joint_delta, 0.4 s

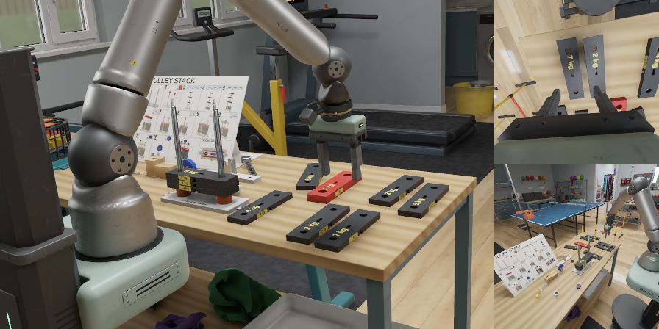R joints 4 28 -29 112 22 42 -43, 469 -215 916, 7 -1 -100, 5 100 0, 64. Torso joints 498. Base. Camera -554 -801 1294, 74 61 -28, 61 -79 -9

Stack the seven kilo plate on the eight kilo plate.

R570569562505549423403500
